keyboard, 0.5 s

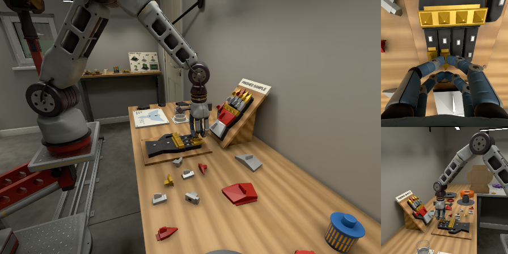R 36 352 673, 2 100 4, -32 -3 95, 0, tips 18 -5 146, 18 10 146, -18 4 145, -18 -5 145. Base. Camera 409, 0 43 91, 100 0 0

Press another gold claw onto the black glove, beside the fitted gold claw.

> z12 thumb 0 -32 15 index 0 42 23 middle 0 38 23 ring 0 -37 22
